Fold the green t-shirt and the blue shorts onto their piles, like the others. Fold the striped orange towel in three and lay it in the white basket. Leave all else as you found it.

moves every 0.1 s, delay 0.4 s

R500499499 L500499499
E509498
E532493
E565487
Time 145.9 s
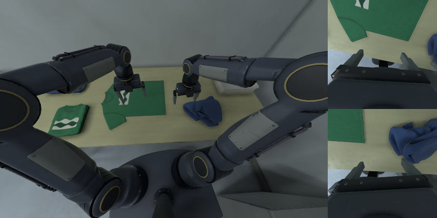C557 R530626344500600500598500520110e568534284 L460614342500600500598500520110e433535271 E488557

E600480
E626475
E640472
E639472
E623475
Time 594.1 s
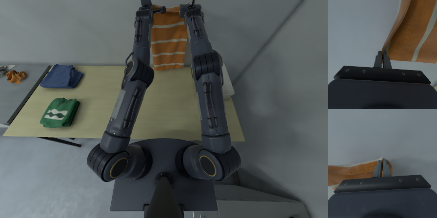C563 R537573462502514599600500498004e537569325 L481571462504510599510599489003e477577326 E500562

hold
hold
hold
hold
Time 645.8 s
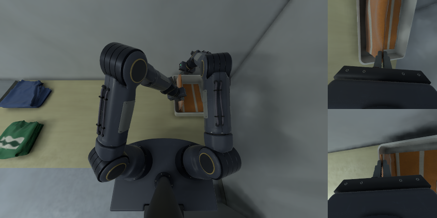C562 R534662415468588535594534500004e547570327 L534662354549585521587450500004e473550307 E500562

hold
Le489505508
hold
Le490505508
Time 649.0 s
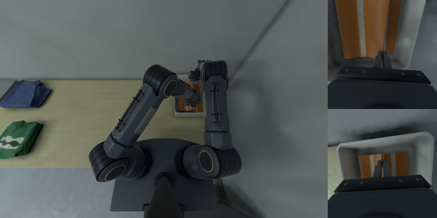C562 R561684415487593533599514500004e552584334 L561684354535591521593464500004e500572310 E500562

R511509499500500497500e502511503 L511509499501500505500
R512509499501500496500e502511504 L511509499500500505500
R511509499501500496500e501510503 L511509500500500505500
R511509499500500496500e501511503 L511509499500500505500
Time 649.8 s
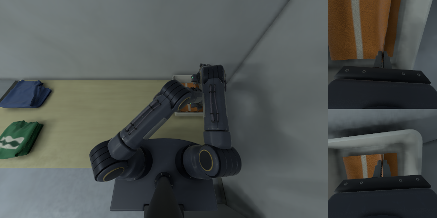C562 R571693415496594533600505500004e553591335 L571693354523595521597476500004e513586304 E500562

L501501499500500501500
R500499499
hold
hold
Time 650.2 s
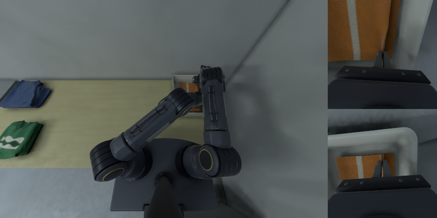C562 R575696415500595532600501500004e553594336 L575696354517596521598482500004e516592301 E500562

R501500499 L501500499
R502501499 L502501499
R503502499 L503502499
R503501499500500500510 L502502499500500500510
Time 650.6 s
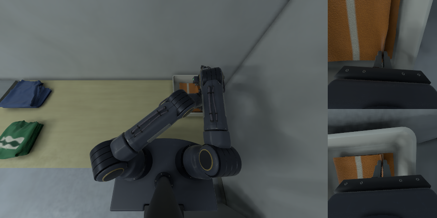C562 R575696415500595532600500500004e554594336 L575696354517596521598483500004e516592302 E500562

R503500499500500499508 L502501499500500500508
R503499499500500499512 L502500499500500500512
R502499499 L503499499
R503499499 L503499499
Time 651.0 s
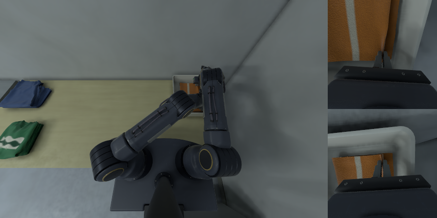C562 R577697415499595532600501500004e555595336 L576697354517596521598483500004e517594302 E500562

R502499499 L502498500
R502499498 L501499499
R502498499 L502499499
R503498499 L503499499
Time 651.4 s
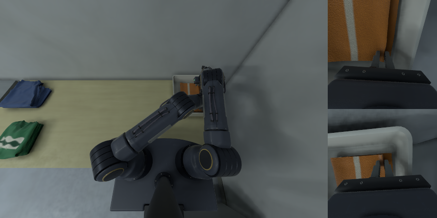C562 R578697415500595532600500500016e555596336 L578697354517596521598483500016e517596301 E500562

R502498499
R502499499 L502499499
R502498499 L502498499
R502497499500500500503 L502497499500500500503
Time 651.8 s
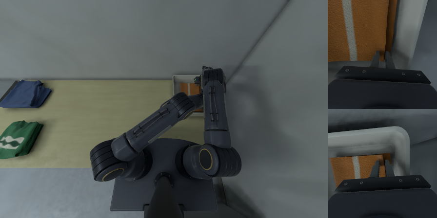C562 R579697415500595532600500500016e556596336 L579697354517596521599483500016e518597301 E500562

R500492499 L501492500500500499500
R499485498501500500506 L500485501500500497506
R498475497501499500500 L497475501501501496500
R498470496500498501500 L495471499501501496500
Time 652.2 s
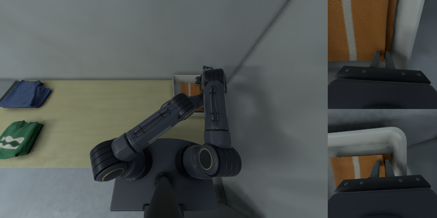C562 R580697415500595532600500500016e557596336 L580697354517596521599483500016e518598301 E500562

R499479497 L497479498
hold
hold
L499499500
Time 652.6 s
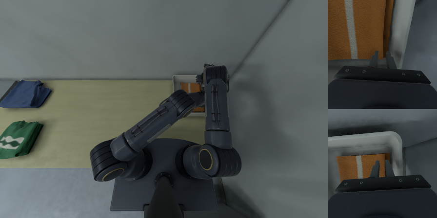C562 R580688414499594533600501501016e557588334 L580688354521595521598478499022e516589301 E500562

hold
R499498498 L499498499
hold
hold
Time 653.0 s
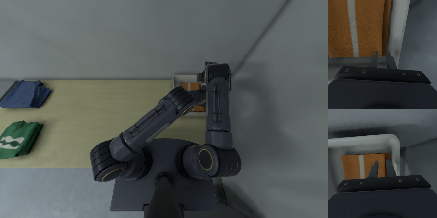C562 R580687414499595532600501502022e557587334 L579687354522595521598478499022e515587301 E500562

hold
R499492498500500500503 L498491498500501498503
R499483497500499500506 L496482497500502497506
R499473494501497501500 L488472496501503496500
R500468490501497502504 L481468494501503496507
